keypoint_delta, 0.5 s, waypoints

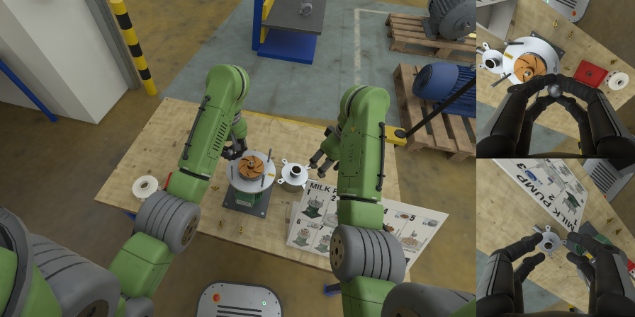R 273 590 368, 0 100 0, -88 0 -48, 36, tips 18 -26 147, 18 26 147, -18 26 147, -18 -26 146. L -24 565 404, -1 100 -1, -97 -1 -22, 0, tips 18 6 146, 18 -6 146, -18 -5 147, -18 7 146. Base. Head 6 56. Camera 1654, 0 83 56, 100 0 0

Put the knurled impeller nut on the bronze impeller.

R500500500505501503497500498t500500500i500500500m500500500r500501500 L538498513508500484494500518t500494497i500509496m500512495r500489495 B500500500
